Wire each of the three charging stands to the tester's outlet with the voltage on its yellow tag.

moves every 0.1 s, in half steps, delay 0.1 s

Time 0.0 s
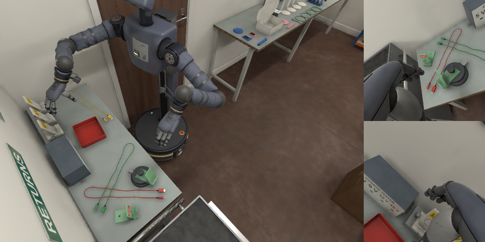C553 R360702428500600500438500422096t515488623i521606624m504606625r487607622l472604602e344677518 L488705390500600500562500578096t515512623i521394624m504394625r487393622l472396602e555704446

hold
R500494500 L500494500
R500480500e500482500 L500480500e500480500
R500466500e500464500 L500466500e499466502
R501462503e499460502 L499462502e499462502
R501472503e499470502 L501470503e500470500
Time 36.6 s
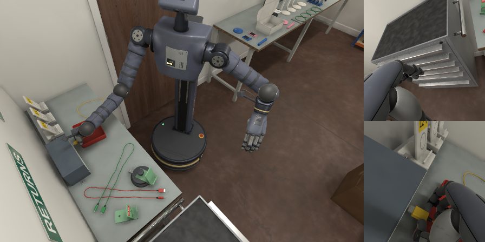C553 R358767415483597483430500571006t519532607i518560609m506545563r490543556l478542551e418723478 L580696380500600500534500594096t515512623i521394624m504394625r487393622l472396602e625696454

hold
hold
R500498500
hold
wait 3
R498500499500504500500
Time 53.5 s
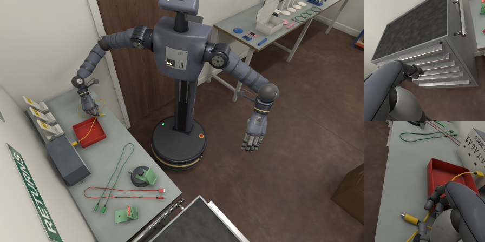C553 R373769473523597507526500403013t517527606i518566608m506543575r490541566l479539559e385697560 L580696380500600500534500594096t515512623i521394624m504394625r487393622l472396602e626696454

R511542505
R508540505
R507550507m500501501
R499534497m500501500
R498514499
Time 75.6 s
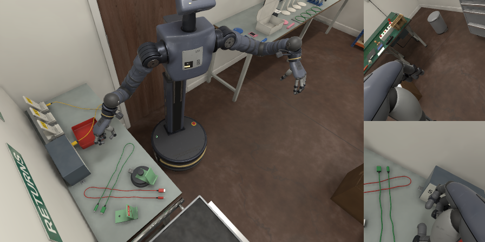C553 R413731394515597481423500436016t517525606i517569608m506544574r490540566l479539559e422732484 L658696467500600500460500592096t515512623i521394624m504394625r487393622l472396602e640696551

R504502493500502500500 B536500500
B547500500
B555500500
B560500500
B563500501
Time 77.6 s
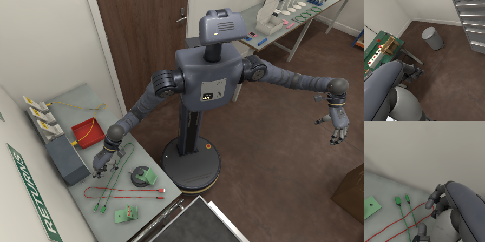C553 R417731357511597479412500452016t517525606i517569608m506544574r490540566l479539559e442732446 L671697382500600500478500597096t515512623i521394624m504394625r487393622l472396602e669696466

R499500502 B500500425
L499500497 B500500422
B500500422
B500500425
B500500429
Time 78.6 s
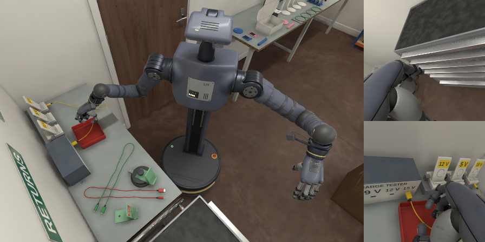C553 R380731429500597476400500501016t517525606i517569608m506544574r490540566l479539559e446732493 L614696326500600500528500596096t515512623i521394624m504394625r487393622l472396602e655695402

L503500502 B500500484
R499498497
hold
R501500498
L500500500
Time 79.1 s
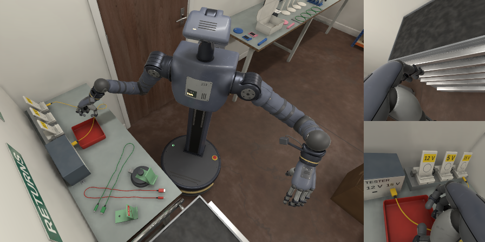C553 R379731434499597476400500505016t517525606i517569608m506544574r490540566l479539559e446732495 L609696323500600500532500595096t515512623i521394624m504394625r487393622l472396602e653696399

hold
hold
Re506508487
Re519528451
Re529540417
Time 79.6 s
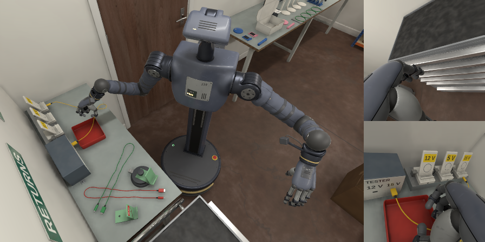C553 R379731435499597476400500505016t517525606i517569608m506544574r490540566l479539559e448735491 L609696323500600500532500595096t515512623i521394624m504394625r487393622l472396602e653696399

Re532538402
Re531530399
R500500500e528522397
Re526514396
Re523504394
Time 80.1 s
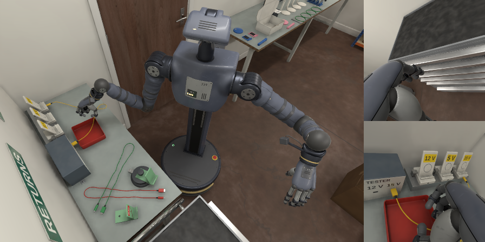C553 R379731434499597475400500505016t517525606i517569608m506544574r490540566l479539559e456743463 L609696323500600500532500595096t515512623i521394624m504394625r487393622l472396602e653696399

Re522496395
Re519488396
Re516480396
Re512472399
Re508464401
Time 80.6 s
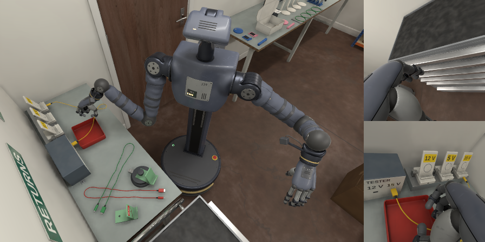C553 R379731434499597475400500505016t517525606i517569608m506544574r490540566l479539559e461738435 L609696323500600500532500595096t515512623i521394624m504394625r487393622l472396602e653696399

Re506456404
Re502448407
Re500442410
Re497434415
Re496428421
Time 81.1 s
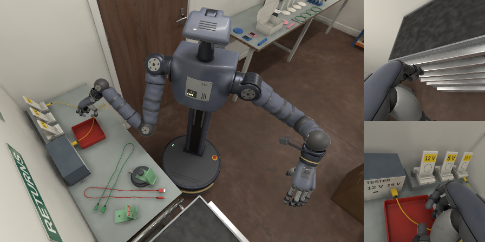C553 R379731434499597475400500505016t517525606i517569608m506544574r490540566l479539559e461723410 L609696323500600500532500595096t515512623i521394624m504394625r487393622l472396602e653696399

Re491422428
Re488418433
Re487428449
hold
hold
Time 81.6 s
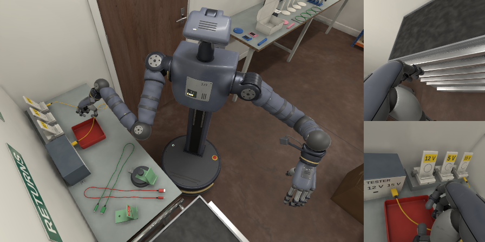C553 R379731434499597476400500505016t517525606i517569608m506544574r490540566l479539559e459706395 L609696323500600500532500595096t515512623i521394624m504394625r487393622l472396602e653696399

hold
Re504520512
Re511556538
Re513580561
Re510584573
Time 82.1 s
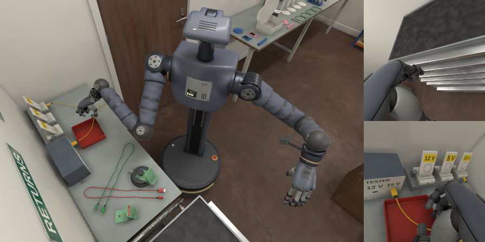C553 R379731434499597476400500505016t517525606i517569608m506544574r490540566l479539559e461716403 L609696323500600500532500595096t515512623i521394624m504394625r487393622l472396602e653696399

Re507578578
Re506570584
Re502564589
Re498556593
Re495548597
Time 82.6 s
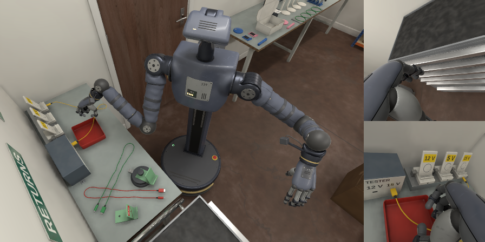C553 R379731434499597476400500505016t517525606i517569608m506544574r490540566l479539559e461735426 L609696323500600500532500595096t515512623i521394624m504394625r487393622l472396602e653696399

Re493540600
Re489532602
Re486524605
Re483516605
Re480508606
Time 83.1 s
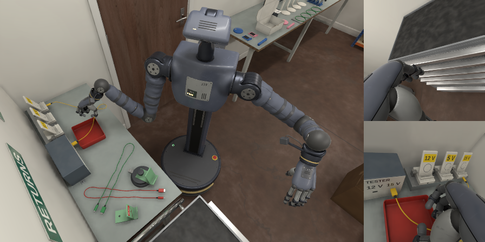C553 R379731434499597476400500505016t517525606i517569608m506544574r490540566l479539559e458742454 L609696323500600500532500595096t515512623i521394624m504394625r487393622l472396602e653696399

Re477498606
Re474490607
Re473480606
Re471472602
Re468464598
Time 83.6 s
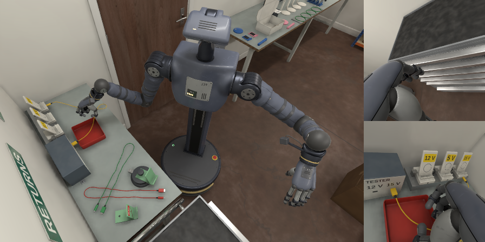C553 R379731434499597476400500505016t517525606i517569608m506544574r490540566l479539559e451738483 L609696323500600500532500595096t515512623i521394624m504394625r487393622l472396602e653696399

Re465454596
Re465446592
Re464438586
Re461430580
Re467438562
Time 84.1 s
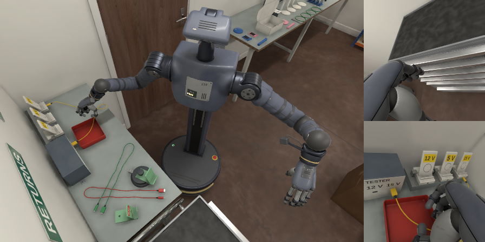C553 R379731434499597476400500505016t517525606i517569608m506544574r490540566l479539559e440723507 L609696323500600500532500595096t515512623i521394624m504394625r487393622l472396602e653696399

R500500500
hold
hold
R513506487
R528514471500502500500e496504491
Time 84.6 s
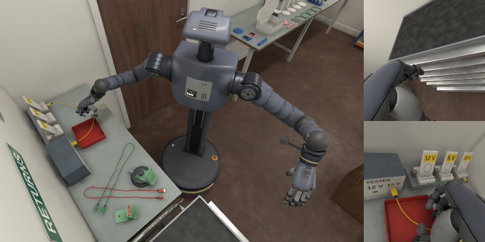C553 R380732433499597476400500505016t517525606i517569608m506544574r490540566l479539559e439719510 L609696323500600500532500595096t515512623i521394624m504394625r487393622l472396602e653696399

R541520458500504500500e492508483
R549524448500504500500e489514472
R557530437500504500500e488522459
R559532426500506500500e484524447
R553534420500506500500e482528432
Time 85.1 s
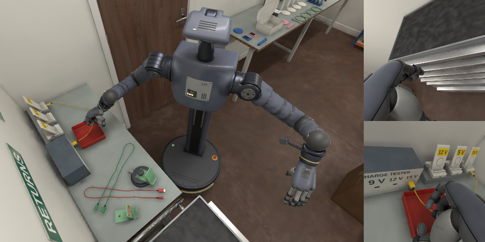C553 R394739418497597476400500509016t517525606i517569608m506544574r490540566l479539559e436724501 L609696323500600500532500595096t515512623i521394624m504394625r487393622l472396602e653696399

R545534415500504500500e484530421
R538532410498504499500e489530410
R533532407498504499500e495530407
R531532406501504498500e505528403
R529532407501506498500e512524403
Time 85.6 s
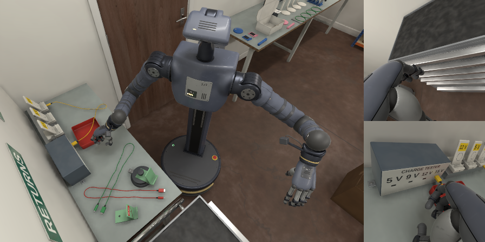C553 R405749391496597477401500515016t517525606i517569608m506544574r490540566l479539559e434732477 L609696323500600500532500595096t515512623i521394624m504394625r487393622l472396602e653696399

R529532407498506499500e519520408
R530532408500504500500e522516410
R529530407500504500500e525512412
R527530406497504501500e527506413
R521530404497504501500e527498413
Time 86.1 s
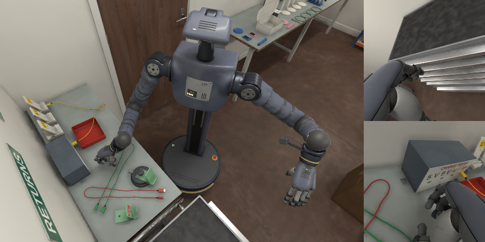C553 R412757368495597476402500519016t517525606i517569608m506544574r490540566l479539559e440736452 L609696323500600500532500595096t515512623i521394624m504394625r487393622l472396602e653696399

R512528403500504500500e525490412
R505526403500504500500e524484411
R501526406498504499500e522478414
R498522413498504499500e519474422
R496518424e516470430
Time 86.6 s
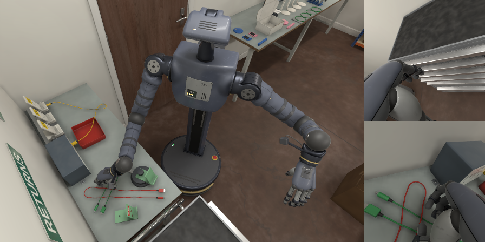C553 R414764340494597477403500523016t517525606i517569608m506544574r490540566l479539559e446730428 L609696323500600500532500595096t515512623i521394624m504394625r487393622l472396602e653696399

R498516437499502502500
R497514448
R498512458498502499500
R499508468
R499504483
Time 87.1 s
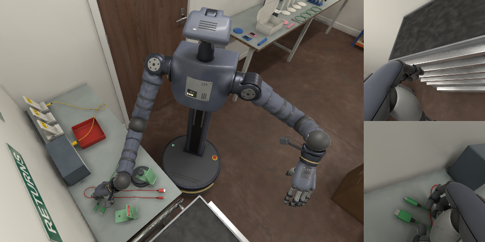C553 R413767328494597476403500525016t517525606i517569608m506544574r490540566l479539559e450723414 L609696323500600500532500595096t515512623i521394624m504394625r487393622l472396602e653696399

hold
hold
hold
hold
hold
R500510507494502501500
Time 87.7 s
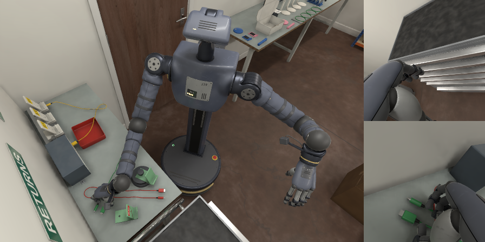C553 R413767328494597476403500525016t517525606i517569608m506544574r490540566l479539559e450723414 L609696323500600500532500595096t515512623i521394624m504394625r487393622l472396602e653696399

R501520513491502504500
R503526518486502503500
R503528518485502505500
R500530514488502504500
R502530508492500502500
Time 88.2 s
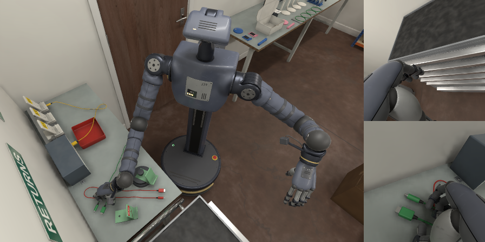C553 R413773331491594467404500526016t517525606i517569608m506544574r490540566l479539559e451729422 L609696323500600500532500595096t515512623i521394624m504394625r487393622l472396602e653696399

R500526504
R499518502
R499510494503500499500
R499504487506500499500
R496502483508500498500
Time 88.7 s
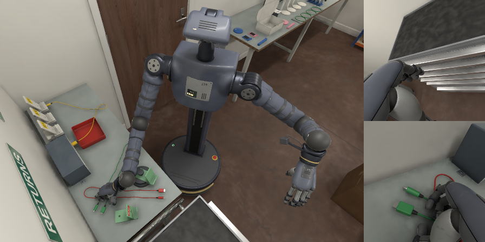C553 R413778331490593465404500526016t517525606i517569608m506544574r490540566l479539559e451729421 L609696323500600500532500595096t515512623i521394624m504394625r487393622l472396602e653696399

R495502482508500498500
R495502482508500498500t500500501
R495502482509500496500
R495502482509500496500
R495504482507500497500
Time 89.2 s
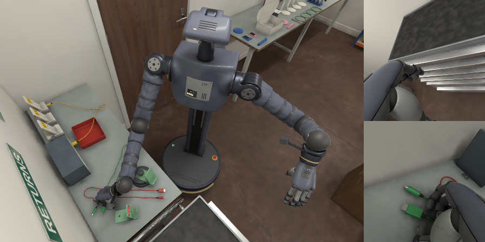C553 R412778327492596473404500526016t517526606i517569608m506544574r490540566l479539559e452722412 L609696323500600500532500595096t515512623i521394624m504394625r487393622l472396602e653696399

R497504486506500499500
R498506492506500499500
R499506494t500499501
hold
Ri500499500
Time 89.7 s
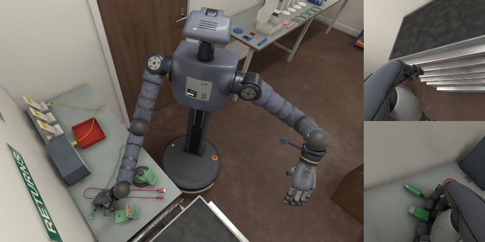C553 R411778324494597477404500526015t517526606i517569608m506544574r490540566l479539559e453719408 L609696323500600500532500595096t515512623i521394624m504394625r487393622l472396602e653696399

hold
hold
Rt501503501i500496500
Rt501504500i500495500
hold
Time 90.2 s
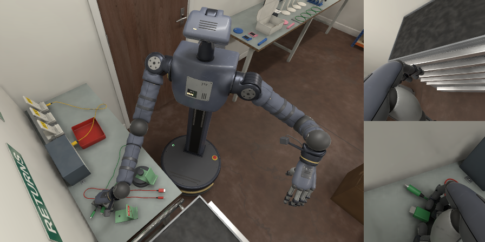C553 R412778324494597476403500526013t517527606i517566608m506544574r490540566l479539559e453719408 L609696323500600500532500595096t515512623i521394624m504394625r487393622l472396602e653696399

Rt501503500i501495500
Ri500495500
Rt500502501
Rt500503500i501495500
Rt501510495i502489494m500500499r500500499l500500499
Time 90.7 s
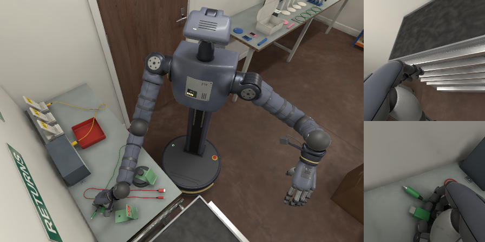C553 R411778324493597477404500526007t518530606i518561608m506544574r490540566l479539559e453719408 L609696323500600500532500595096t515512623i521394624m504394625r487393622l472396602e653696399

Rt503522488i505479486m500500497r500500497l501500498
Rt504531479i507472477l501500497
Rm500500497r500500497
Rm500500497r500500497l501500497
Ri507471477m500500497
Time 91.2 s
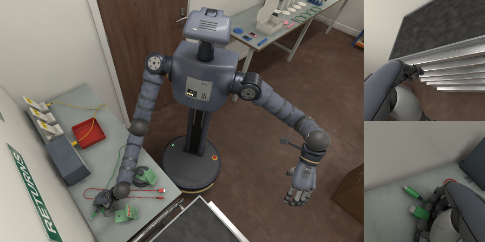C553 R412778324493597477403500526005t519533606i518561608m506544571r490540563l479539556e453719408 L609696323500600500532500595096t515512623i521394624m504394625r487393622l472396602e653696399

Rm500500497r500500497l500501498
Rt503528479m500500497r500500497l500500498
Rt503528480i507471478m500500497l500500498
Rt503527480m500500497r499501497l500501498
R499502502t502527481i506472479m500500497
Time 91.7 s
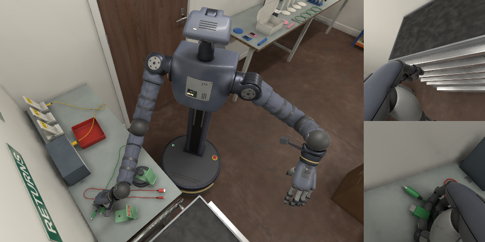C553 R412778324493597477403499526004t519533607i518561608m507544566r491540559l479539553e453719408 L609696323500600500532500595096t515512623i521394624m504394625r487393622l472396602e653696399

R499498502i506472480m500501498
R497492501t502526482m500501498r500501499l500501499
R499484502t501523485i505475483r500501499
R501474503t501519488i504478486m500501498r500501498l500501498
R501468510500502500500t500515491i503482490m500501498r500501498
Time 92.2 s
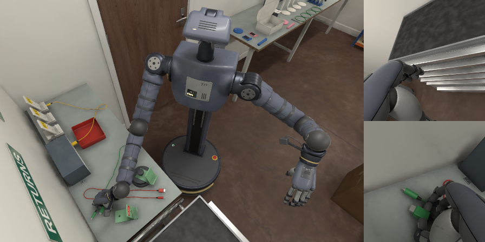C553 R411775324493597477404500526005t519533607i518561609m507545563r490542557l478541551e452719409 L609696323500600500532500595096t515512623i521394624m504394625r487393622l472396602e653696399

R501464529500504500500t500511493i503486492l500501499
R503462552500508500500t500511494r500502499e481532549
R502466575500510500500t501512494i501485492m500500501
R504470590500512500500t501515492i498484490r500501500l500500501
R504474602500516500500t502518490i497482488m500499501
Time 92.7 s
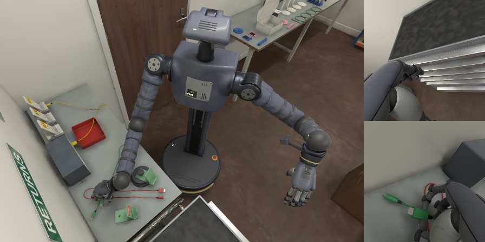C553 R412765340492597477406500534005t517532607i524560609m506546562r490543555l478542550e448728423 L609696323500600500532500595096t515512623i521394624m504394625r487393622l472396602e653696399

R500476604501516498500t504520489i498481487r500500501
R489484602501518498500t504521487i502478485
R479490603500518500500t504523485i504477483
R471496602500520500500i505477484e482516574
R466500602501520498500t502523486i505478485
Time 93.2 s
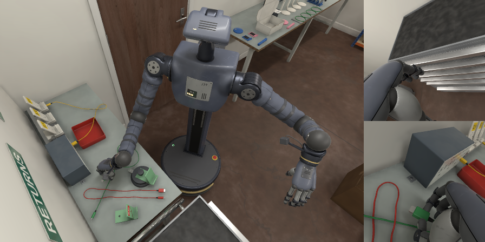C553 R409761365489597478412501547005t519532607i518560609m507545562r490543556l478542551e445736444 L609696323500600500532500595096t515512623i521394624m504394625r487393622l472396602e653696399

R464502601501520498500
R464500601502520501500
R463500600502520501500t501520488i504480487
R459502597500522500500t501521487i504479486e492500568
R452506590501522498500t501517490i504483489e487496561
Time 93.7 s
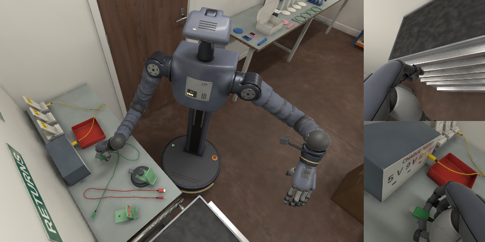C553 R398761395485597480423501564005t519532607i519560609m507545562r490543556l478542551e443738463 L609696323500600500532500595096t515512623i521394624m504394625r487393622l472396602e653696399

R441508578501520498500t500512493i502487492m500501499r499500499l500500499e488492549
R436512566500518500500t500511495i502488494m500501500e489492536
R438514553500516500500t500511494l501500500e488492523
R444514536500514500500m500500501e487492509
R449512520502510501500
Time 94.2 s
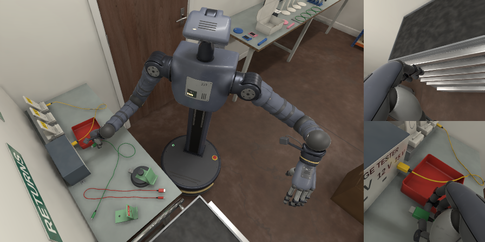C553 R383764411483597483434502575006t519532607i518560609m507546562r489543555l478542550e439736472 L609696323500600500532500595096t515512623i521394624m504394625r487393622l472396602e653696399

R460512503502506501500
R471510489
R485506490
hold
hold
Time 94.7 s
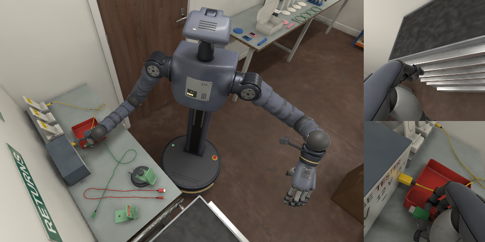C553 R375767411482597484437501578006t519532607i518560609m507546562r489543555l478542550e437735469 L609696323500600500532500595096t515512623i521394624m504394625r487393622l472396602e653696399

hold
hold
hold
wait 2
R488500490500498500500
R475500479502494501500
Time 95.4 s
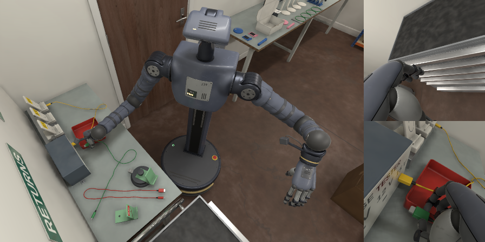C553 R375767411482597484437501577006t519532607i518560609m507546562r489543555l478542550e437735469 L609696323500600500532500595096t515512623i521394624m504394625r487393622l472396602e653696399

R468498472503494502500
R468498472503494502500
R475500479503494502500
R483500486502496501500
R491498492
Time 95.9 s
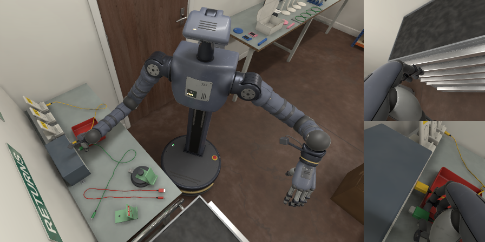C553 R367767405482597486433498574006t519532607i518560609m507546562r489543555l478542550e432732462 L609696323500600500532500595096t515512623i521394624m504394625r487393622l472396602e653696399

hold
R500500500
hold
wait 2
R498500499
R498498496
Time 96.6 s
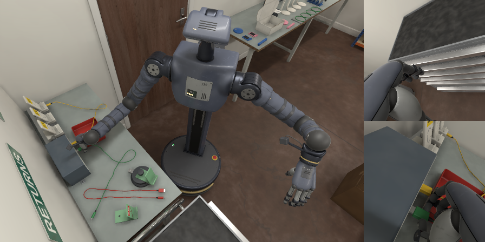C553 R366767404482597486432498574006t519532607i518560609m507546562r489543555l478542550e432732462 L609696323500600500532500595096t515512623i521394624m504394625r487393622l472396602e653696399

R496498495
R494500494502502501500
R494500494
R495500492502502501500t500512494i502486492r500500501
R496498495502502501500t501514493i503484490
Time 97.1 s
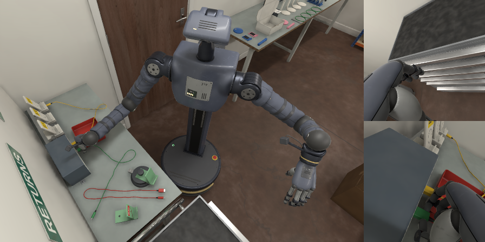C553 R366767403481597487434497575006t517532607i518560609m507546562r490543556l478542550e432732460 L609696323500600500532500595096t515512623i521394624m504394625r487393622l472396602e653696399

Rt501516491i504482488
R498500496t502519490i504481487
Rt503521488i505479485
Rt503522486i505477483
hold
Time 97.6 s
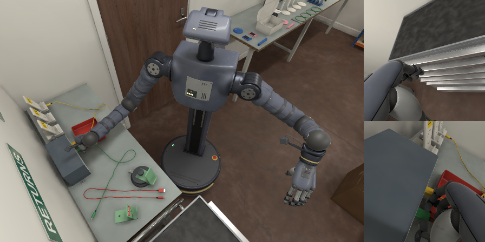C553 R365766403481597488434496575006t517532607i518560609m507546562r490543556l478542551e431732459 L609696323500600500532500595096t515512623i521394624m504394625r487393622l472396602e653696399

hold
hold
R496500495497500498500
R494500494
R493500493498502499500
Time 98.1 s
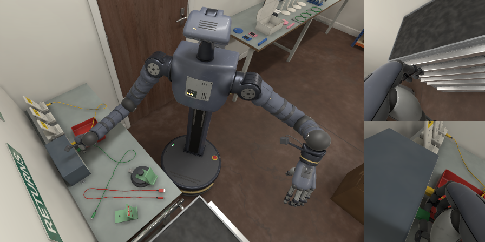C553 R365766403482597486434498575006t517532607i518560609m507546562r490543556l478542551e431732459 L609696323500600500532500595096t515512623i521394624m504394625r487393622l472396602e653696399

R493500493
hold
R494498494
hold
hold
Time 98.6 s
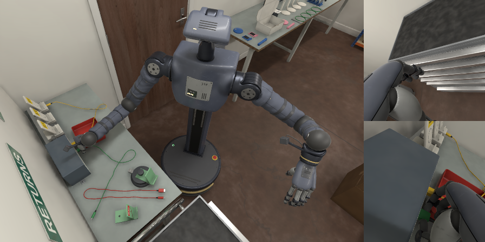C553 R365766402482597487435498576006t517532607i518561609m507546562r490543556l478542551e431731458 L609696323500600500532500595096t515512623i521394624m504394625r487393622l472396602e653696399

hold
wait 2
R493500493501502503500t504522487i505478484
R489498491502502504500
hold
hold
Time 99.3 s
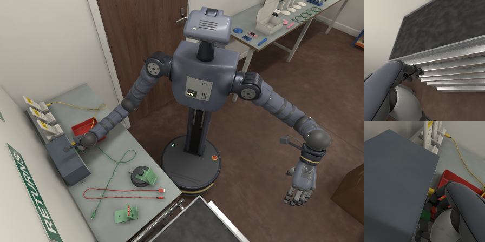C553 R364766402480597488436496576006t517532607i518560609m507546562r490543556l478542551e431731457 L609696323500600500532500595096t515512623i521394624m504394625r487393622l472396602e653696399

hold
hold
hold
hold
hold
hold
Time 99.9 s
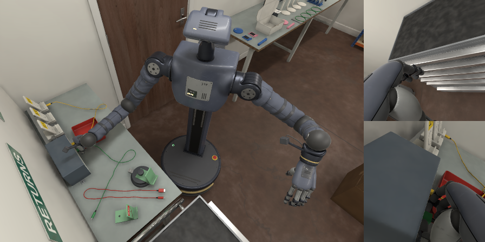C553 R364766402480597488436496576006t517532607i518560609m507546562r490543556l478542551e431731457 L609696323500600500532500595096t515512623i521394624m504394625r487393622l472396602e653696399

R494502494494500494500
R491502492489498491500
hold
R493500493497498498500
R494498494
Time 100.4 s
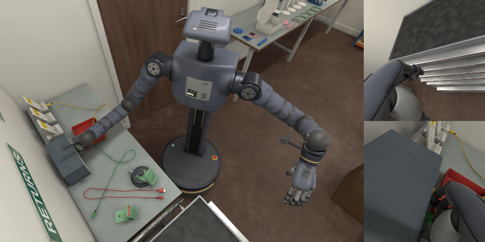C553 R363766401484597483435503576006t516532607i518560609m507546562r490543556l478542551e431731457 L609696324500600500532500595096t515512623i521394624m504394625r487393622l472396602e653696399

Re493496500
hold
hold
hold
hold
